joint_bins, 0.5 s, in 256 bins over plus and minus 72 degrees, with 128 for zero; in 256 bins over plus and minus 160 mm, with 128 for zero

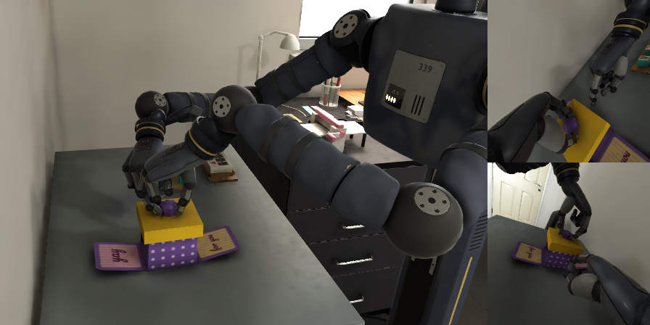R joints 34 40 -29 85 91 -66 -38, 561 -185 36, -6 36 -93, 57 78 27, 0, tips 33 78 94, 29 110 121, 6 40 64, -10 38 59, -22 37 55. L joints 66 14 -67 89 45 -73 37, 585 -56 103, -1 -3 -100, -86 52 -1, 19, tips 16 -28 124, 24 -62 125, 6 -61 125, -10 -43 56, -22 -41 51. Torso joints 649. Base. Camera 816 623 519, -44 -80 -41, -89 46 7

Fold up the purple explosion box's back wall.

152 124 112 125 95 115 191 0 128 128 128 128 128 128 128 128 128 128 128 128 128 128 128 128 128 128 128 128 127 128 11 128 128 128 128 128 128 128 128 128 128 128 128 128 128 128 128 128 128 128
